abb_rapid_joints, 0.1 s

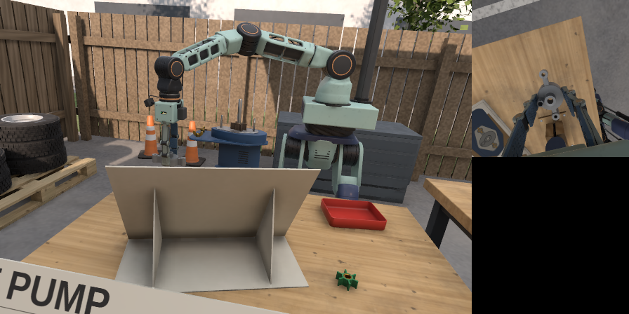R joints 82 77 59 62 -62 70 -118, 389 -532 143, -1 0 -100, -100 0 1, 56. Torso joints 388. Base. Camera 1276 -177 479, -93 -14 -33, -17 98 7
MoveAbsJ [81.6,76.8,58.5,61.9,-62.1,70.4,-118.4], vmax, fine, tool0;
g_MoveTo 56.0;
Set_torso [388.1];
Set_base [0.0,0.0,0.0];

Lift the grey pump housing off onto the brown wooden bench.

MoveAbsJ [80.4,81.0,55.6,60.5,-63.5,65.8,-118.4], vmax, fine, tool0;
g_MoveTo 40.0;
Set_base [0.2,-0.1,0.0];
